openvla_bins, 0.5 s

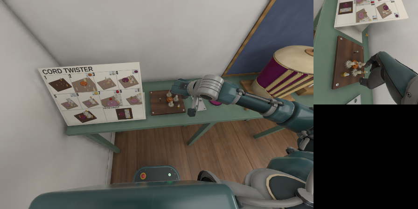R 115 -48 600, 16 20 97, -88 -42 23, 22, tips 15 21 125, 15 73 126, 7 44 73, -10 39 64, -21 39 58. Base. Camera 1361, 0 -53 -85

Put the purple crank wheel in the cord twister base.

222 117 143 96 131 171 177 128 108 127 128 146 127 128 128 129 128 129 128 128 129 129 128 128 128
